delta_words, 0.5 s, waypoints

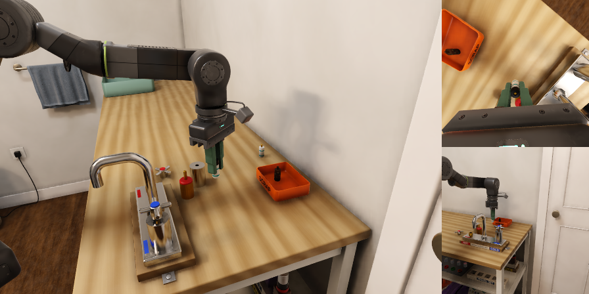R -28 328 572, 0 100 0, -56 0 -83, 16. Camera 1262, -2 44 90, 100 5 0

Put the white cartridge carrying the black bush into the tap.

R left 64 up 22 away 9 ccw 3 close 16
